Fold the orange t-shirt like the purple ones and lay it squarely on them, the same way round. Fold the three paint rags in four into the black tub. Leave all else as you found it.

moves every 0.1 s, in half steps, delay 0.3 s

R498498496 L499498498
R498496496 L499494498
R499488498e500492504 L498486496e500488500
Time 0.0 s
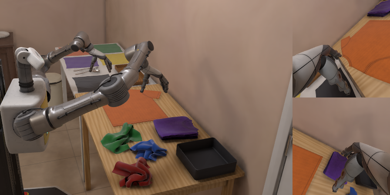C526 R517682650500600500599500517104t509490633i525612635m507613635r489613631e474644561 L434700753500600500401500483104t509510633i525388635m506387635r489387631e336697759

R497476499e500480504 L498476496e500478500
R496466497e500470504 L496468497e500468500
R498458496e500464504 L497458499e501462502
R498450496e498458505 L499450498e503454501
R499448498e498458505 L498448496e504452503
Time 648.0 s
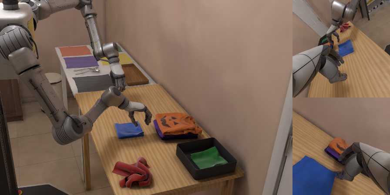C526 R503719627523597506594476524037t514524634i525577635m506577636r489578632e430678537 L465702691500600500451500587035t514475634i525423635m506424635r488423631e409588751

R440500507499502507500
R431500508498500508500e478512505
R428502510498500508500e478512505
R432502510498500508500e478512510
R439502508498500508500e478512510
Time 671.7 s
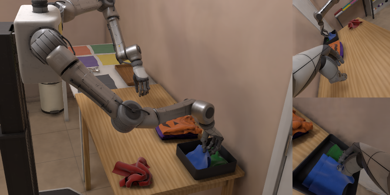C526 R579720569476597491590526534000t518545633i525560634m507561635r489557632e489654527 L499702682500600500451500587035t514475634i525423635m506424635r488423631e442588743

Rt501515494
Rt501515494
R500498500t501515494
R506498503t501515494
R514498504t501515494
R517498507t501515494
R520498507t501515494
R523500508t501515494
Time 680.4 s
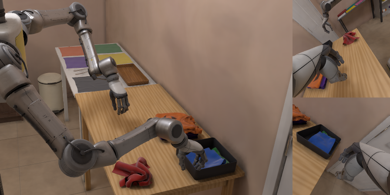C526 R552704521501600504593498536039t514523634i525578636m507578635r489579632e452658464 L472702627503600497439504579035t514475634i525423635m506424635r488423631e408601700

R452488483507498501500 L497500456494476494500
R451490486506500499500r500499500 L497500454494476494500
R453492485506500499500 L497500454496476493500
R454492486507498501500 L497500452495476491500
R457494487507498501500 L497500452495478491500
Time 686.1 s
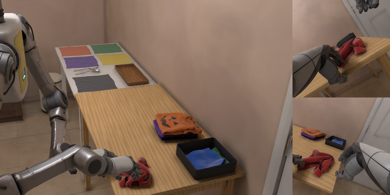C526 R490707507511591541592475531035t514525635i525576636m507576635r489577632e386668433 L470736547543589518418546467048t513481634i525417635m507417635r488417631e399685611

L498506501e512494500
hold
hold
hold
Lm500502500
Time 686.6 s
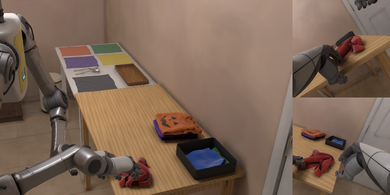C526 R490707507511591541592475531035t514525635i525576636m507576635r489577632e386667433 L470738547542589517417545467051t513482634i525415635m506414635r488415631e400684610

Li500501500
hold
Lt500499500i500502500r500502500
L498500501500500500500t500497499i500501500m500501500r500503500
L496500500t501492499i500504500m500502500r500505500
L494500501501500497500t500498500i500503500m500503500r500502500
L493498499t500499500i500505500m500505500r500502500
L493498499m500505500
L493498499501500497500t500497500i500505500m500505500r500503500
L493500499i500504500m500505500
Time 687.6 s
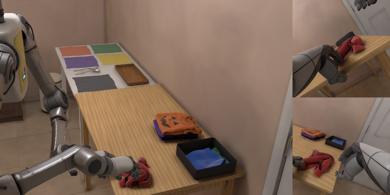C526 R490707507511591541592475531035t514525635i525576636m507576635r489577632e386667433 L470738547543589518418546467045t514477634i525417635m506415635r488419631e400684610

L493500499501500497500t500499500i500502500m500501500r500504500
L493498499t500493499i499505499m500503499r500504500
L493498499501500497500t500499500i500504500m500504500
L493498499503500496500t500497500i500505500m500505500r500502500
L493498499503500496500t500498501i500505500m500505500r500503500
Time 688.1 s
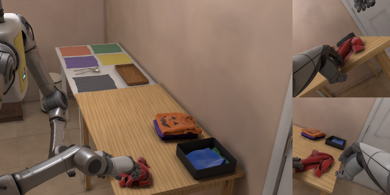C526 R490707507511591541592475531035t514525635i525576636m507576635r489577632e386667433 L469737546545587518419549467039t514476634i525421636m506419636r488423631e399685610

L493498499501500497500i500505500m500505500
L493500499500500496500t501497500i500505500m500505500r500503500
L493500499502500495500t501497500m500505500r500502500
L493500499503500494500t500495499i500504499m500502499r500504500
L493500499503500494500t501489497i499507498m500504498r500504500
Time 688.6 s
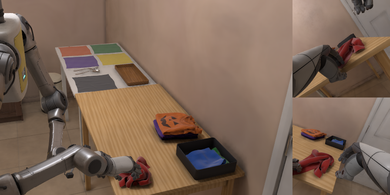C526 R490707507511591541592475531035t514525635i525576636m507576635r489577632e386667433 L467737546548586520420551468029t515471634i525427636m506425635r488428631e399685609

L493500499502500495500t500499500i500504500m500504500
L493498499502500492500t500500501i500504500m500504500r500502500
L493498499502500492500m500504501
Lt500499500m500501500r500503500
Lt501491498i499507498m500503499r500505500
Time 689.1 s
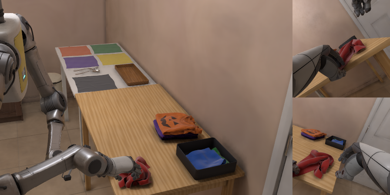C526 R490707507511591541592475531035t514525635i525576636m507576635r489577632e386668433 L466737545552582521424557469016t517463633i525431635m506430635r488433631e398685607

Lt500499500i500501500m500502499r501500500
Lt500495499i499504499m500503499r500502500
Lt499504501i500500501m500501500r500497500
Lt500499500i500502500r500501500
L496500502501500497500t500493498i499506498m500503499r500503500
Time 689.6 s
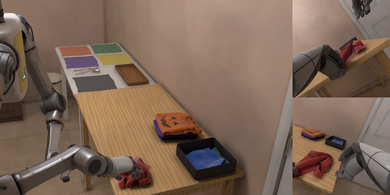C526 R490707507511591541592475531035t514525635i525576636m507576635r489577632e386667433 L466736545555580522426560470011t517461633i525435635m507433635r489436631e397685607

L496500502502500495500t501484495i499510496m500506498
L498498501502500495500t501484494i499511496
L498498501503500496500t500490496m500504499
L498498501503500496500t500491496r500501500e511494496
Lt500491496i498509497m500503499e515492499
L502496504496500509500t500490496r500501500
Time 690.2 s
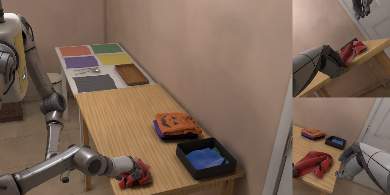C526 R490707507511591541592475531035t514525635i525576636m507576635r489577632e386668433 L465736545558578523428562470000t518452631i525438634m507437634r489439631e397685606

L502492504491500521500t500490496r500501500
L500492504492500523500t500490496
L499494503493500517500t500490496m499503499
L500496500496500509500t500490496i499509497
Lt500490496
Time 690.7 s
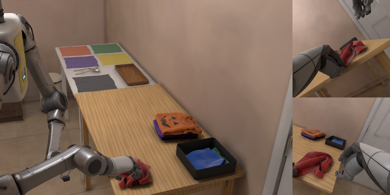C526 R490707507511591541592475531035t514525635i525576636m507576635r489577632e386667433 L466736545553582521424557469000t518452631i524439634m507438634r489441632e399684608

L498498501t500490496
L498498501500500500500t500489496r500501500
Lt500489496
Lt500489496
Lt500489496i498510497m500503499
L496496502t500489496
L496490502t500489495m500504499r500501500
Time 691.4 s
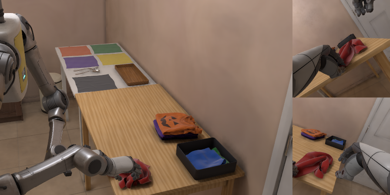C526 R490707507511591541592475531035t514525635i525576636m507576635r489577632e386667433 L466735545546587519419550468000t518452632i525439635m506439634r489442631e400684610

L498488501t501488495i499511496
L499486503t501488495m500504499r500501500
L500484504496500502500t501488495
L502486508494502501500t501488495r500501500
L504486511490506503500t501487495
L505486518484508504500t501487495e513494545
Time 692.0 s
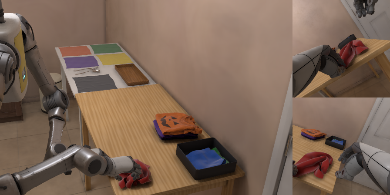C526 R490707507511591541592475531035t514525635i525576636m507576635r489577632e386667433 L466733545546587519419549468000t518452632i525440635m506440634r489443631e400684611

L508486523481508506500t501487495
L511486524479510507500t501487495i497511496m500504498
L511486524477510508500t501487495
L511486524477510508500t501487495
L509488525479510507500t501487494r500501500
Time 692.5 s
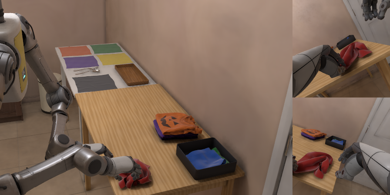C526 R490707507511591541592475531035t514525635i525576636m507576635r489577632e386667433 L467730548543590506416542466000t518452632i526440635m506440635r489444631e402683621

L508488523481510506500t501487494i498512495
L507492517484508504500t501487494
L505494513488504502500t501487494m500504498
L502496508494502501500t501487495
Lt501487495
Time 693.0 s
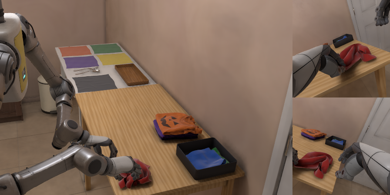C526 R490707507511591541592475531035t514525635i525576636m507576635r489577632e386667433 L470727553535592484410529468000t518452632i524439635m506440634r489445631e402681637

Lt501487495
Lt501487495
R496500502 Lt501487495
R494504506499500498500 Lt501487495
R491510509497500495500t500499500r500501500 Lt501487494
R488516516494500489500 Lt501487494
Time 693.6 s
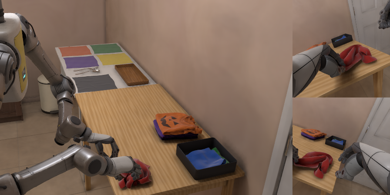C526 R490707507511591541592475531035t514525635i525576636m507576635r489577632e386667433 L471726555534592478409526468000t518452632i524439635m506440634r489445631e402680640

R485520519493498488500i500501500m500501500r500501500 Lt501487494
R483524523492498486500t500499500r500501500 Lt501487495
R483530523491500484500 Lt501487495
R481532524491500484500t500498500i500501500m500502500r500501500 Lt501487495
R479532525490498482500t500499500m500501500 Lt501487495
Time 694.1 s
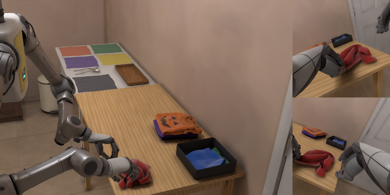C526 R488711510517591537589470533036t514524635i525577636m507577635r489578632e382672438 L471726555534592478409526468000t518452632i524439635m506440634r489445631e402680640

R478534526490498482500t500498500i500502500m500502500r500502500 Lt501487495
R479534525490500482500t500499500i500501500m500501500r500501500 Lt501487494
R482532526493500483500t500498500i500502500m500502500r500502500 Lt501487494
R483530523492500486500t500499500i500501500m500501500r500501500 Lt501487494
R485526519492500486500t500498500i500502500m500501500r500502500 Lt501487495
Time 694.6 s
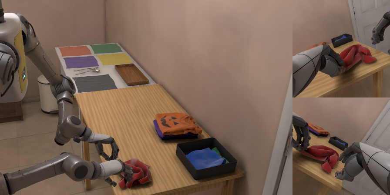C526 R484721516531590530583459537040t514523634i525579636m507579636r489580632e371680451 L471726555534592478409526468000t518451632i524439635m506440634r489445631e402680640

R486522517493498488500t500499500i500501500r500501500 Lt501487495
R489516513495498491500m500501500 Lt501487495
R491512509497500495500 Lt501487495
R494514506t500499500i500501500m500501500r500501500 Lt501487494
R496518502498500501500 Lt501487494
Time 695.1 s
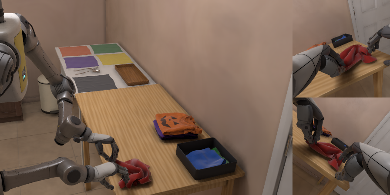C526 R481728521542587524577452541044t514521634i525581636m507581636r489581632e362684464 L471726555534592478409526468000t518452632i524439635m506440634r489445631e402680640

R497518499t500498500i500502500m500501500r500502500 Lt501487494
R497516499499500503500t500499500i500501500r500501500 Lt501487495
R498514501499500503500t500499500i500501500m500501500r500501500 Lt501487495
R498512501 Lt501487495
R496512502498500501500t500499500m500501500 Lt501487495
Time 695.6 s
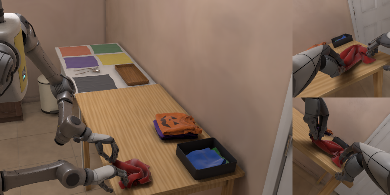C526 R480733521543588523577452541047t513519634i525582636m507582636r489583632e360685467 L471726555534592478409526468000t518452632i524439635m506440634r489445631e402680640

R496512502 Lt501487494
R498510501 Lt501487494
R497508499 Lt501487494
Lt501487495
R498500501 Lt501487495
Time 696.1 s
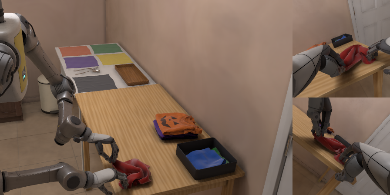C526 R480737521541588522578453542048t513519634i525583636m507583636r489583632e361686468 L471726555534592478409526468000t518452632i524439635m506440634r489445631e402680640

Lt501487495
Lt501487495
Lt501487495
Lt501487494
Rt500503500i500498500m499498500r500498500 Lt501487494
R495498498m500499500r500495500 Lt501487494
R491496496502500499500t501509498i500495499m500497499r500494500 Lt501487495
R491496496503500496500t500503500i500497500m500496500r500498500 Lt501487495
R492496498502500495500t501503500i500495500m500495500r500497500 Lt501487495
R490498499502500495500t500502500i500496500m500495500r500497500 Lt501487494
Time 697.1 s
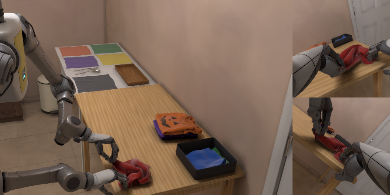C526 R479738521541588522578453542046t514520634i525583636m506583636r489581632e361686468 L471726555534592478409526468000t518452632i524439635m506440634r489445631e402680640

R490498499503500496500t501503500i500495500m500495500r500495500 Lt501487494
R492498498504500495500t500503500i500495500m500495500 Lt501487495
R494498497503500494500t500503500i500495500m500495500r500496500 Lt501487495
R494498497502500495500t500503500 Lt501487495
R494498497502500495500t500504499r500495500 Lt501487494
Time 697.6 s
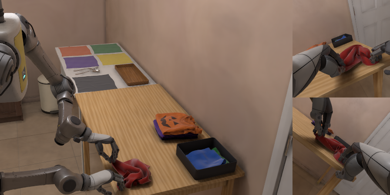C526 R477737520545586524576449541033t515527634i525575635m507576635r489575632e358685468 L471726555534592478409526468000t518452632i524439635m506440634r489445631e402680640

R495498498502500495500t500499500i500499500m500498500r500499500 Lt501487494
R496500500503500496500t500499500m500499500 Lt501487494
Rt500506499i500496499m500498499r500497500 Lt501487495
R497498499501500497500t500500501i500499500m500499500r500501500 Lt501487495
R497496499t499500500m500499500r500500499 Lt501487495
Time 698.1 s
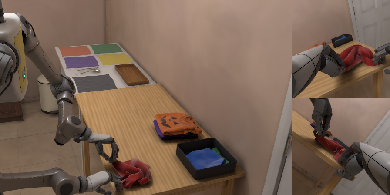C526 R476737519549583526573445539024t515531633i525571635m507571635r489569632e356684469 L471726555534592478409526468000t518452632i524439635m506440634r489445631e402680640

R498494501t500502500i500498500m500498500r500499500 Lt501487495
R499492503502500499500t500503499i500498499m500499499r500499500 Lt501487494
R499492503t500499500i500502500m500501500r500502500 Lt501487494
R499496503t499495501i500505501m500504501r500505500 Lt501487494
R502500504498500501500t499496501i500504501m500503501r500504500 Lt501487495
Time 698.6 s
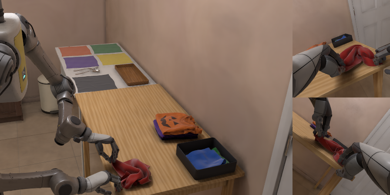C526 R476736519550582527572443539021t516532634i525569635m507569635r489569631e355684469 L471726555534592478409526468000t518451632i524439635m506440634r489445631e402680640

R504500503t499496500i500504500m500504500r500504500 Lt501487495
R504500503499500503500t500499500i500501500m500501500r500501500 Lt501487495
Rt500498500i500502500m500502500r500502500 Lt501487495
R499502503498500501500 Lt501487494
R499504503498500501500 Lt501487494
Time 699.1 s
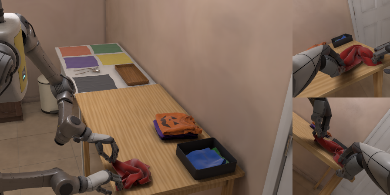C526 R477736520550582527573443539028t515529634i525572636m507573636r489573631e356685469 L471726555534592478409526468000t518452632i524439635m506440634r489445631e402680640

R499504503 Lt501487494
R498502501 Lt501487495
Lt501487495
Lt501487495
Lt501487495
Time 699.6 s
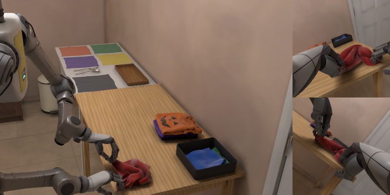C526 R477737520549583526573445539031t515527634i525574636m507575636r489575631e357685469 L471726555534592478409526468000t518452632i524439635m506440634r489445631e402680640

Lt501487494
Lt501487494
R498496501 Lt501487494
R498490501m500500499 Lt501487495
R498486501t500499500i500501500r500501500 Lt501487495
R498484501 Lt501487495
R498486501498500501500t500499500m500501501 Lt501487495
R497488499t500499500 Lt501487494
R498486501t500498500i500501500m500502500r500501500 Lt501487494
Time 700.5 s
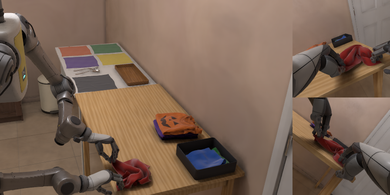C526 R477736520549583526574445539032t515527634i525575636m507575635r489575631e357685469 L471726555534592478409526468000t518452632i524439635m506440634r489445631e402680640

R498486501499500503500 Lt501487494
R501488502t500497500i500503500m500502500r500503500 Lt501487495
R505488504499500503500m500502500 Lt501487495
R508490507497500504500t500497500i500503500m500503500r500503500 Lt501487495
R508490507497500504500t500497500i500503500m500503500r500503500 Lt501487495
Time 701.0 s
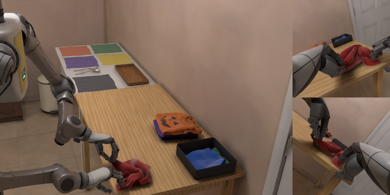C526 R477733520547584525574446540035t514525634i525576636m507577635r489577631e356684468 L471726555534592478409526468000t518452632i524439635m506440634r489445631e402680640

R507492505497500504500r500502500 Lt501487494
R502494504 Lt501487494
Lt501487494
Lt501487495
Lt501487495
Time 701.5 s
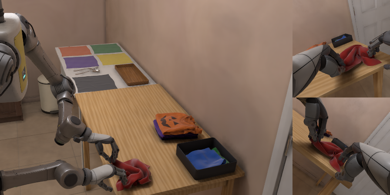C526 R479731521545586524576449541043t514521634i525581636m507581635r489581631e359685467 L471726555534592478409526468000t518451632i524439635m506440634r489445631e402680640

R497504499 Lt501487495
R497510499 Lt501487495
R496514500 Lt501487494
R496514500 Lt501487494
R496514500 Lt501487494
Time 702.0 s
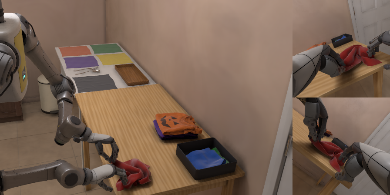C526 R479731521544586524576450541044t514521634i525581636m507581635r489581631e359685467 L471726555534592478409526468000t518451632i524439635m506440634r489445631e402680640

R497512499 Lt501487495
R497512499 Lt501487495
R498512501 Lt501487495
R498510501 Lt501487495
R498508501 Lt501487494
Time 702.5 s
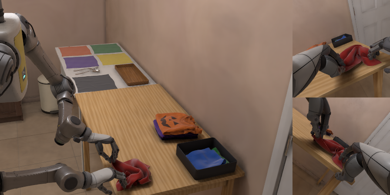C526 R479735521544586524576450541044t514521634i525581636m507581635r489581631e359685468 L471726555534592478409526468000t518452632i524439635m506440634r489445631e402680640

Rt500501500i500499500m500499500r500499500 Lt501487494
R497500499 Lt501487494
Rt500502500i500498500m500499500r500497500 Lt501487495
R497500499502500499500t500507499i500495499m500498499r500494500 Lt501487495
R496500500t500502500i500497500m500497500r500498500 Lt501487495
R495498498499500498500t500504500i500496500m500498500r500497500 Lt501487495
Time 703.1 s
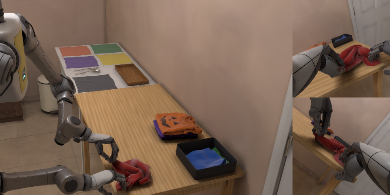C526 R479738521545586524576450541044t514521634i525581636m507581635r489581631e359685469 L471726555534592478409526468000t518452632i524439635m506440634r489445631e402680640

R495498498499500498500t500499500i500499500m500499500r500500499 Lt501487494
R495498498t500500501i500497500m500496500r500500499 Lt501487494
R495498498502500499500t500501500i500496500m500495500r500499500 Lt501487494
R495498498501500497500 Lt501487495
R493498499501500497500t501504500i500494500m500495500r500496501 Lt501487495
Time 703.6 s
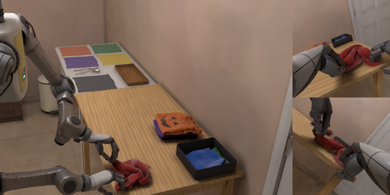C526 R478737520546586524575448540037t515526634i525578636m507579635r489576631e358685469 L471726555534592478409526468000t518451632i524439635m506440634r489445631e402680640

R493498499503500496500t500503499i500497499m500499499r500495500 Lt501487495
R492498498503500496500t501509498i499494498m500497499r500495500 Lt501487495
R492498498502500495500t500501500i500495500m500497500r500498500 Lt501487494
R492496498502500492500t500501501m500494501r500496500 Lt501487494
R491496496504500491500t500500501i500496500m500496500r500496500 Lt501487494
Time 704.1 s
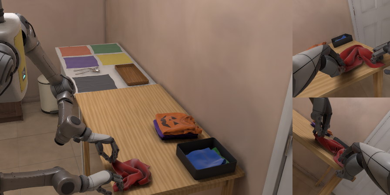C526 R477737520548584526574446539029t515529634i525574636m507575635r489572631e357685469 L471726555534592478409526468000t518452632i524439635m506440634r489445631e402680640

R492498498503500494500t500503501i500495500m500495500 Lt501487495
R496498500t501504500m500496500 Lt501487495
Rt500504499i500497499m500498500r500497500 Lt501487495
Rt501511497i499493498m500496499r500494500 Lt501487495
Rt500500501i500499500m500498500r500501500 Lt501487494
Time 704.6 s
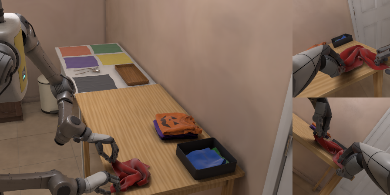C526 R475736519553580528571440538019t516533634i525567636m507569635r489566631e354684469 L471726555534592478409526468000t518452632i524439635m506440634r489445631e402680640

Rt500501500i500498500m500498500r500499500 Lt501487494
Rt500505498i499494498m500496498r500497500 Lt501487494
Rt500508497m499496498r500494500 Lt501487495
Rt500503499i499496499m499497499 Lt501487495
Rt499498501i500498500m500499500 Lt501487495
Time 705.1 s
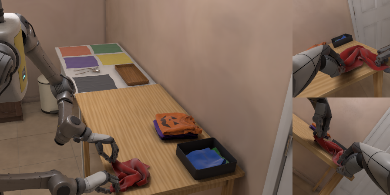C526 R475736519553580528571440538010t517539634i525564635m507566636r489563631e354684469 L471726555534592478409526468000t518452632i524439635m506440634r489445631e402680640

Rt499496502i500499500 Lt501487495
R497502499500500500500 Lt501487494
Rt499498501 Lt501487494
Rt499497501i500502500m500500501r500502500 Lt501487494
R498500501500500500500r500506500 Lt501487495
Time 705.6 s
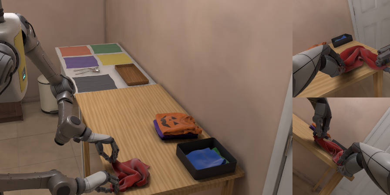C526 R475736519553580528571440538006t517541633i525562635m507564635r489558631e354684469 L471726555534592478409526468000t518451632i524439635m506440634r489445631e402680640

R498500501501500497500 Lt501487495
R498500501503500496500t500501500i500499500m500498500r500502500 Lt501487495
R498500501503500496500t500504499i500499500m500499500r500497500 Lt501487495
R498498501503500496500t501509497i500496499m500498499r500495500 Lt501487494
R498498501503500496500t500501500i500498500m500497500r500499500 Lt501487494
R498496501500500500500t500501500i500499500m500498500r500498500 Lt501487494
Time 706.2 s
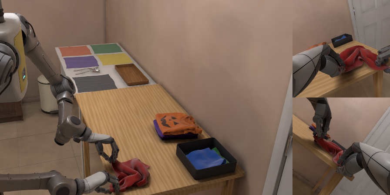C526 R475736519554579529570438537010t516538634i525564635m507564635r489564631e354684469 L471726555534592478409526468000t518452632i524439635m506440634r489445631e402680640

R501494502494500510500t500508498i499496499m500497499 Lt501487495
R502492504490500519500t502517493i499491496m499494497r500497500 Lt501487495
R501494502488500520500t501516494 Lt501487495
R500494500491500516500t501513495i499491497m500495498 Lt501487495
Rt501512495i498491497 Lt501487494
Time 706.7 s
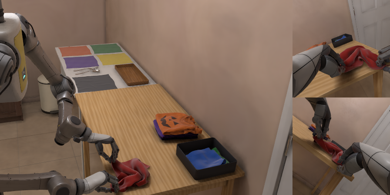C526 R475735519553579529570439537001t518544633i524561635m507562635r489559631e354684469 L471726555534592478409526468000t518452632i524439635m506440634r489445631e402680640

Rt501512495 Lt501487494
Rt501513495r500499500 Lt501487494
Rt501513495 Lt501487495
Rt501513495 Lt501487495
Rt501513495i498490497m500496499 Lt501487495
Rt501513495 Lt501487495
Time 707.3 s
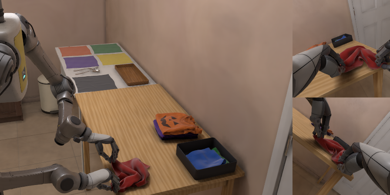C526 R475735519544587524577450541000t518548632i525561635m507559634r489557631e356684466 L471726555534592478409526468000t518452632i524439635m506440634r489445631e402680640

Rt501513494r500499500 Lt501487494
R498496501t501514494i498489496m499496498 Lt501487494
R498494501498500501500t501514494r500499500 L498496505t501487494
R498490501t501514494 L499492507497500499500t501487495e507494512
R498486501t501514494 L500488509496500500500t501487495
R499482503t501514494 L502488512t501487495
R502480504501502502500t501514494 L502486512496502502500t501487495
R507476505501504506500t501514494 L502486512t501487494
